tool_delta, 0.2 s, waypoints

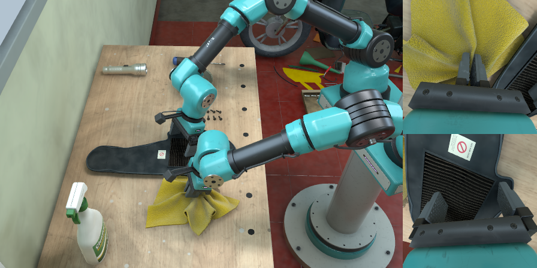R -58 1020 872, -28 95 -16, -49 0 87, 94. L -28 1039 695, -31 95 -7, -21 0 98, 7. Camera 1939, 0 75 66, 100 0 0

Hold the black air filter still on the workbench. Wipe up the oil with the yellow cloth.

R500500503499500500500 L474515493498500502501
